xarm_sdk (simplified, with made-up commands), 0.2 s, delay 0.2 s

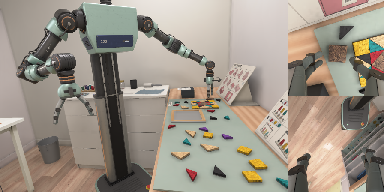R 285 -316 163, 0 0 -100, 0 100 0, 126, tips 0 -75 146, 12 74 147, -12 74 147. L 248 707 49, 0 0 -100, 43 -90 0, 67, tips 0 43 145, 12 -42 146, -12 -42 146. Base. Camera 1026 -420 390, -82 53 -24, 56 83 -8
right.set_servo_cartesian([285.3, -315.9, 162.7, -179.9, 0.0, -180.0])
right.set_gripper_position(850)
right.move_thumb(0.0, -74.9, 145.6)
right.move_index(11.5, 73.7, 146.7)
right.move_middle(-11.5, 73.7, 146.7)
left.set_servo_cartesian([247.9, 706.6, 48.8, 179.8, 0.2, 25.5])
left.set_gripper_position(455)
left.move_thumb(0.0, 42.8, 145.3)
left.move_index(11.5, -41.7, 146.5)
left.move_middle(-11.5, -41.7, 146.5)
base.move(0.0, 0.0, 0.0)

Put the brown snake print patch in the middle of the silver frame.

right.move_index(11.5, 73.6, 146.8)
right.move_middle(-11.5, 73.6, 146.8)
left.set_servo_cartesian([251.5, 705.1, 45.1, 179.8, 0.1, 25.5])
left.move_thumb(0.0, 42.8, 145.4)
left.move_index(11.5, -41.8, 146.4)
left.move_middle(-11.5, -41.8, 146.4)
